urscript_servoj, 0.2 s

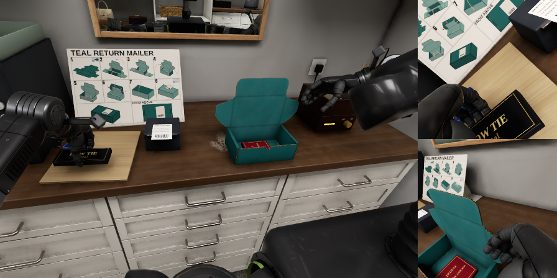R joints 96 62 -65 83 122 -70 20, 533 -248 192, -23 68 -70, 95 32 0, 57, tips 15 11 124, 21 83 125, 4 83 125, -12 84 121, -28 86 109. L joints 85 77 -61 94 79 -71 7, 523 472 72, 1 8 -100, -99 12 0, 52, tips 16 -12 124, 21 -79 125, 4 -79 125, -13 -79 121, -28 -75 109. Torso joints 215. Base. Camera -16 250 485, 79 -21 -58, -22 -97 6
servoj([1.6703, 1.0749, -1.1263, 1.4522, 2.1329, -1.2282, 0.3412]) # right
rq_move(103) # right
set_thumb([0.015, 0.011, 0.124]) # right
set_index([0.021, 0.083, 0.125]) # right
set_middle([0.004, 0.083, 0.125]) # right
set_ring([-0.012, 0.084, 0.121]) # right
set_little([-0.028, 0.086, 0.109]) # right
servoj([1.4765, 1.3520, -1.0709, 1.6356, 1.3734, -1.2316, 0.1265]) # left
rq_move(117) # left
set_thumb([0.016, -0.012, 0.124]) # left
set_index([0.021, -0.079, 0.125]) # left
set_middle([0.004, -0.079, 0.125]) # left
set_ring([-0.013, -0.079, 0.121]) # left
set_little([-0.028, -0.075, 0.109]) # left
set_torso([0.215])
set_base([0.000, 0.000, 0.0000])

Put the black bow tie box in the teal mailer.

rq_move(101) # right
set_thumb([0.015, 0.010, 0.124]) # right
set_index([0.021, 0.084, 0.125]) # right
set_middle([0.004, 0.082, 0.125]) # right
set_little([-0.028, 0.085, 0.109]) # right
servoj([1.4892, 1.3454, -1.0626, 1.6270, 1.3763, -1.2539, 0.1192]) # left
rq_move(157) # left
set_thumb([0.016, -0.037, 0.121]) # left
set_index([0.021, -0.066, 0.123]) # left
set_middle([0.004, -0.071, 0.124]) # left
set_ring([-0.012, -0.076, 0.121]) # left
set_base([0.000, 0.000, 0.0001])
